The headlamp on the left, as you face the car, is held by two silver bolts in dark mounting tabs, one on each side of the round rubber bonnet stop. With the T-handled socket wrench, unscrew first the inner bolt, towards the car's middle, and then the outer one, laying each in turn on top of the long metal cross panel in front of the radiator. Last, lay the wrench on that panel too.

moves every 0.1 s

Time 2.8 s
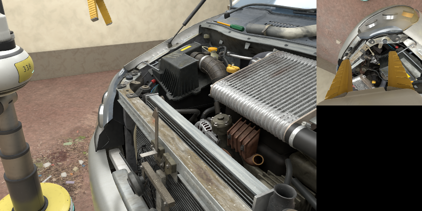C525 R438544558529590467526526593111e338426547

hold
R500503500
R500509500e500509500
R500517500e499518500
R500524500e500524500
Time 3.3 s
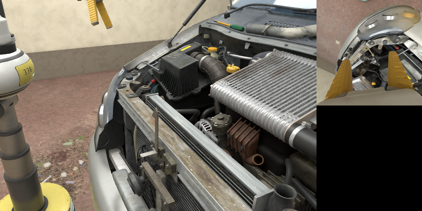C525 R438549558529590467526526593111e338430547

R500527500e504523501
R500526500e504522501
R501521500e501521500
R500520500e499521500
R499519500e498521499
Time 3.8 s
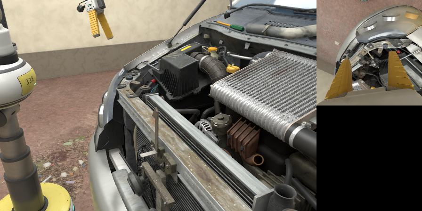C525 R438562558529590467526526593111e339441547

R500514500e495519498
Re495511498
hold
hold
hold
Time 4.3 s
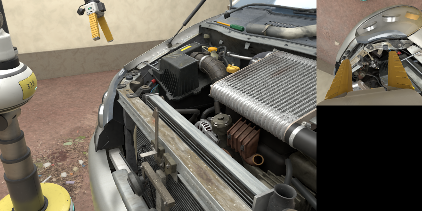C525 R438564558529590467526526593111e338446547

hold
R500500500507521492500
R500500500513542485500
R500500500516552482500
R500500500517552481500
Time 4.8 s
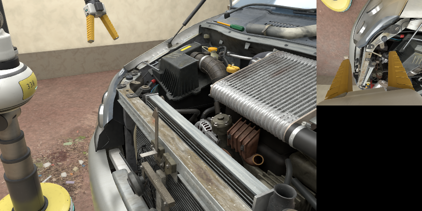C525 R438564558528590467575500566111e338446547

R500500500517552481500
R499500500516551481500
R500501500516552481500
R500501500517553481500
R500500500517552481500
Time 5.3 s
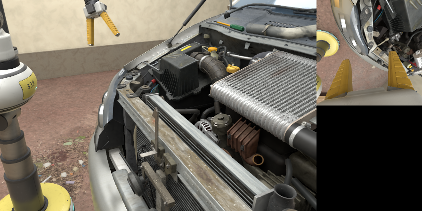C525 R438564558529590467589462475111e338446547

R500500500517552481500
R500500500517552481500
R500500500517552481500
R500500500517553481500
R500500500517552481500
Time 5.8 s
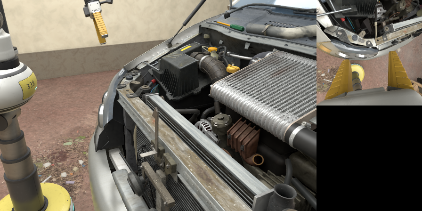C525 R438564558529590467515462409111e338446547

R500500500517552481500
R500500500517552481500
R500500500517553481500
R500500500517553481500
R500500500517551482500
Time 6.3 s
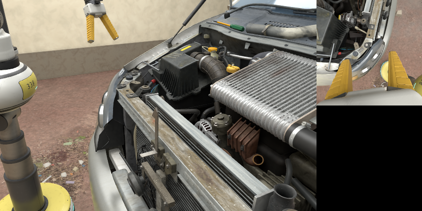C525 R438564558529590467426499433111e338446547

R500500500517552481500
R500500500517553481500
R500500500516551481500
R500500500517552481500
R502501501517548482460
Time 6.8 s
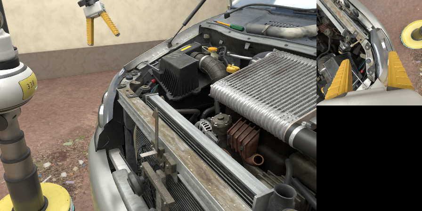C525 R438564558529590468410537523111e338446547

R514507509518533487460
R527513517518514492460
R533516521518504494500
R534516522518503494460
R532516521518503493460
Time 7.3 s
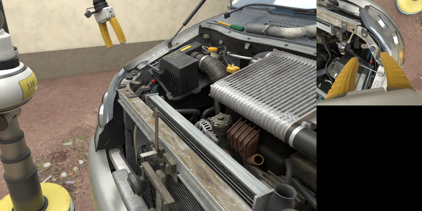C525 R452571567535593489425535556065e347448548

R531516521519502492460
R530516520518502492460
R530515519518503492484
R528515518518504492500
R528516518518504491500
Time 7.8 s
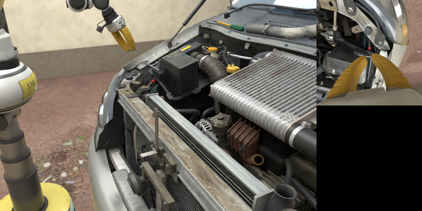C525 R468579577548586515433525570016e360454549

R526516517518504491500
R524515516517504492500
R524516515517505492500
R522517514517505492500
R520517513517506492500
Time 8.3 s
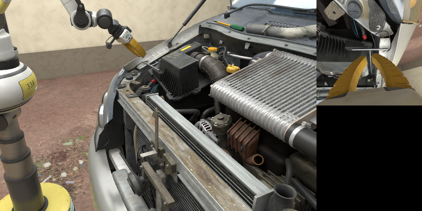C525 R480588585563570535443511581016e376463551

R518517511517506492500
R516517510517506493500
R514517509516505493500
R512513508510503496500
R510509506
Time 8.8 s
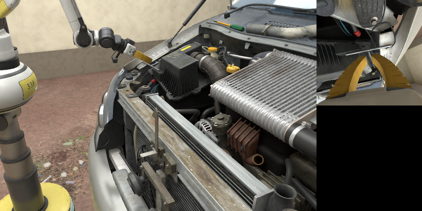C525 R488596590573553544451496587016e391478552

R505504504
hold
hold
hold
R505504502
R510507505
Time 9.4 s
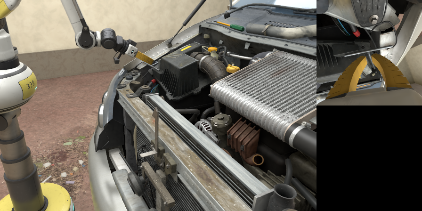C525 R490597591572553544451496587016e393480553

R514510508
R514511509
R509508509
R502504508
R500503506
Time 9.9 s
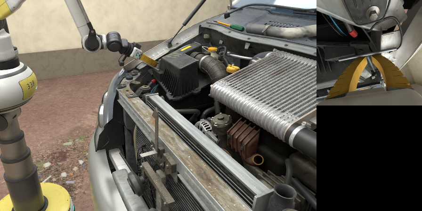C525 R495601595572553544451496587016e396485555

R502504505500500500484
R506505504
R506504504
hold
hold
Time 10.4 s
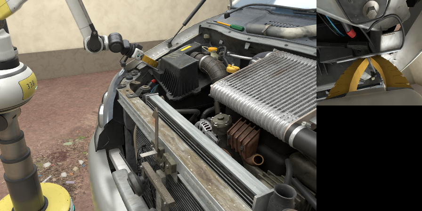C525 R496603597572553544451496587004e397487557

hold
hold
R500497500
R499490500
R497479499
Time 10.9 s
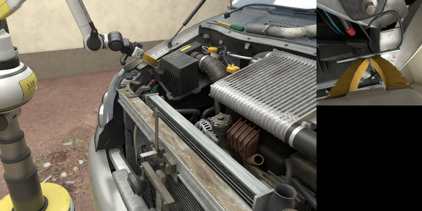C525 R496600597572553544450496587003e396485556

R496470498
R495465498
R495465498
R496470498500500499500
R497478498
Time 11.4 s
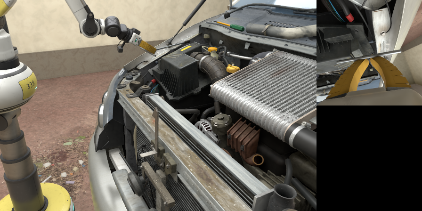C525 R494584595572554543451496587003e385472554

R499489499
R500496500
hold
hold
R498494497500501500500
R495486492
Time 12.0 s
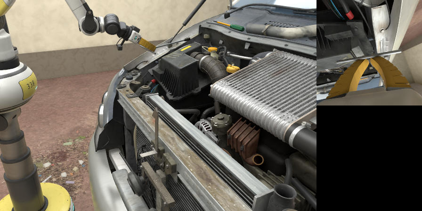C525 R494581595573554543451496587003e383470553

R489475484496499499500
R485467477492496497500
R483465474488493497500
R484468473485491497500
R483471473484490496500
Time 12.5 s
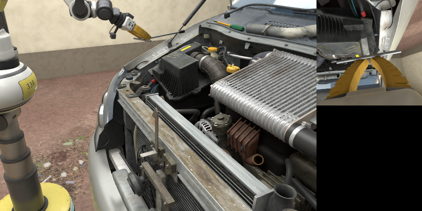C525 R486566584570559540444512582003e367457547

R482472472484490496500
R482474471484490497500
R482476470484489497500
R481479469484489497500
R480482468484489498500
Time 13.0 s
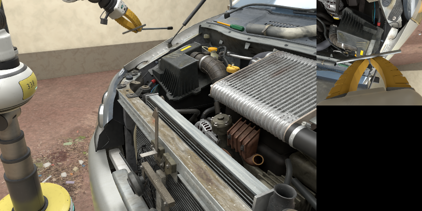C525 R477552569566566535430536562003e348448541

R479484467484489498500
R479487467485488498500
R478490465485488499500
R479494465485488499500
R479498466485488500500
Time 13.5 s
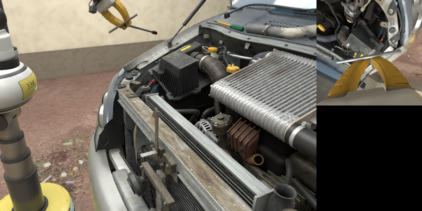C525 R465546551560574530421552532003e333445539

R480501468484485499500
R487501479478475494500
R495501491471463488500
R500501500467457485500
R501500501467455484500
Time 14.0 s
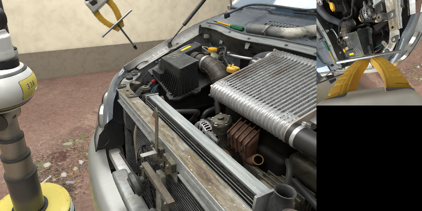C525 R459546542557578526430563466003e329445538

R500500500468455484500
R500500500468455485500
R501500500467455485500
R501499500468456485500
R500500500472461486500
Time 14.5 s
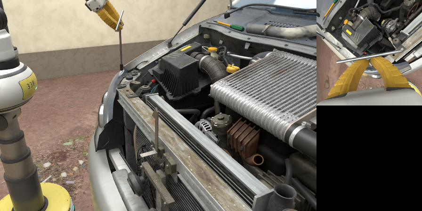C525 R460546542557578526501532405003e329445538

R499500500476466488500
R500500500482476492500
R500499500488484495500
R500500500494491497500
hold
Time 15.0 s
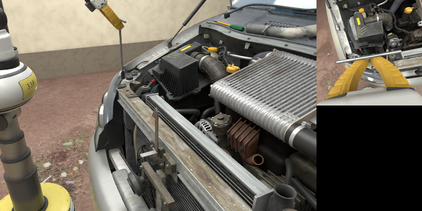C525 R460546542557578527542501409003e329445538

R500500500
R500499500499500500500
hold
hold
R499504500
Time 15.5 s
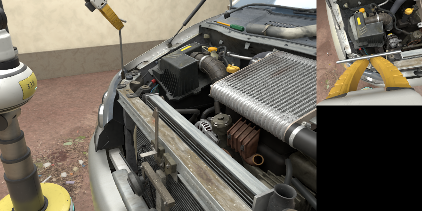C525 R460546542557578526542500409003e329445538

R499508500
R499510500
R499510499
R499507499
hold
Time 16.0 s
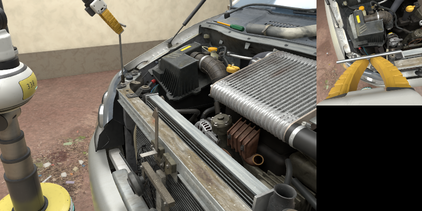C525 R459551541557578526542500409003e332445538

R500500500
hold
hold
R500502501
R499503502
R499504502
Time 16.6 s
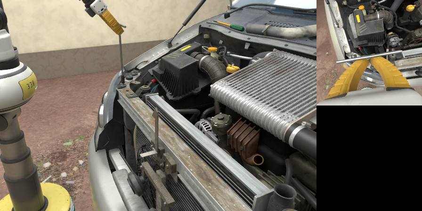C525 R459552542557578526542500409003e332445538

R500503501
R500503500
R500503500
hold
hold
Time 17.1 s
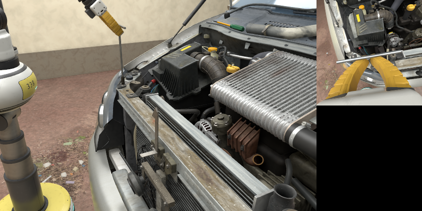C525 R459553542557577526542500409003e333445538

hold
R501500500
R500498500
R500499500
R500501500
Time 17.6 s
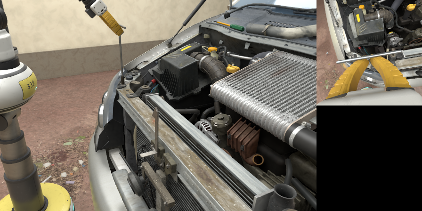C525 R459552542557578526542500409003e333445538

R500502500
R500503500
hold
hold
hold
R501500500
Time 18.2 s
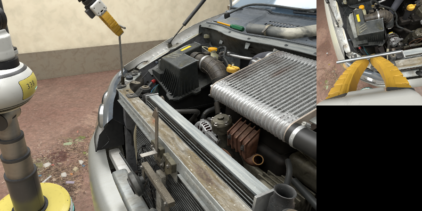C525 R459553542557578526542500409003e333445538

R501499500
hold
R500500500
R500502500
R500503500
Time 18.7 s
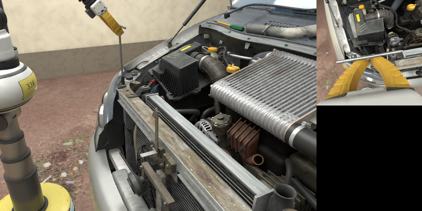C525 R459553542557578526542500409003e333445538

hold
hold
hold
R501500500
R501498500
R501499501
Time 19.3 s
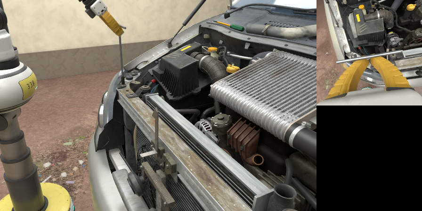C525 R459552542557578526542500409003e333445538

R500501501
R500502500
R500503499
hold
hold
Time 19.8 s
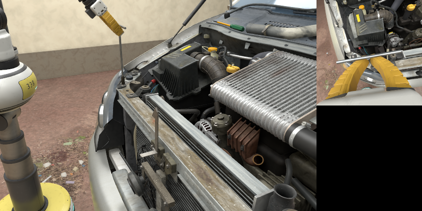C525 R459553542557577527542500409003e333445538

hold
R501500500
R501498500
R500499500
R499501500
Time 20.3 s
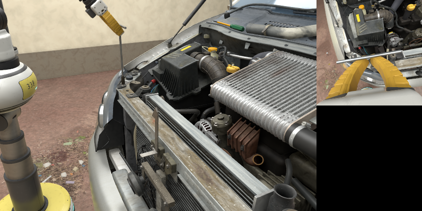C525 R459552542557578526542500409003e333445538

R500502500
R501502500
hold
R500503500
hold
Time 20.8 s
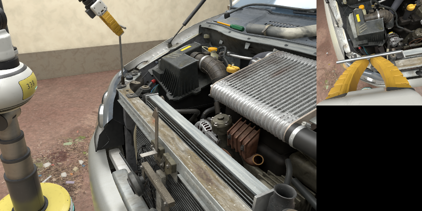C525 R459553542557578526542500409003e333445538

hold
R501500500
R501498500
R501499500
R500501500
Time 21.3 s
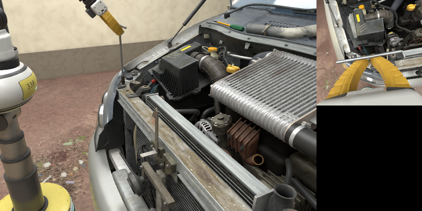C525 R459552542557578526542500409003e333445538

R500502500
R500502500
R500503500
hold
hold
hold
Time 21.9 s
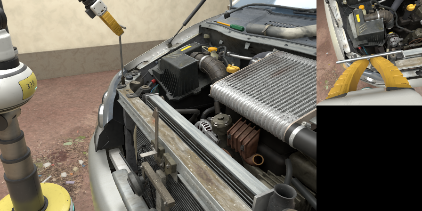C525 R459553542557578526542500409003e333445538

R501500500
R501498499
R500499499
R499500500
R500502500
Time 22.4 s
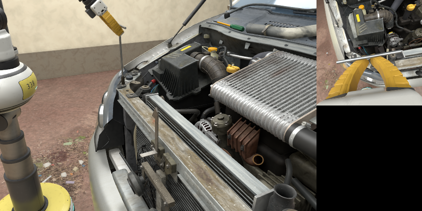C525 R459553542557578526542500409003e333445538

R501503500
hold
hold
hold
R500501500
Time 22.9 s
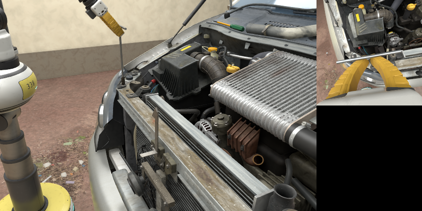C525 R459553542557578526542500409003e334445538

R500503500
hold
R501501500
hold
hold
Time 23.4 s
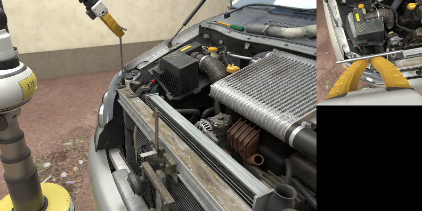C525 R460554542557578526542500409003e335445538

R500500501500500500500
hold
R500501500500500500510
R500501500500500500503
hold
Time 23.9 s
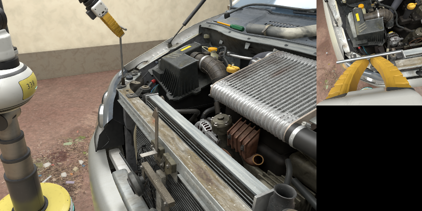C525 R460554542557578526542500409005e335445538

hold
hold
hold
hold
hold
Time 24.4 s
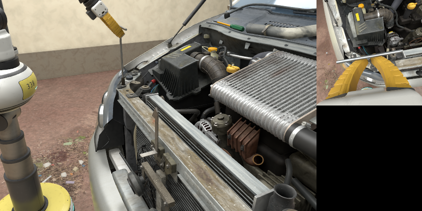C525 R460554542557578526542500409009e335445538

hold
R500500500500500500506
hold
hold
hold
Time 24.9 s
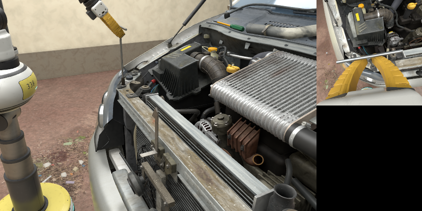C525 R460554542557578526542500409015e335445538

hold
hold
hold
R500500500500500500497
hold
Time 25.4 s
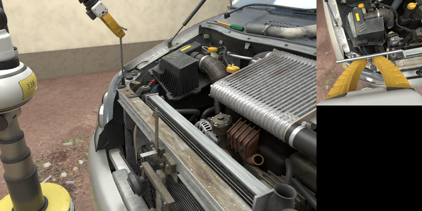C525 R460554542557578526542500409015e335445538

hold
hold
hold
hold
hold
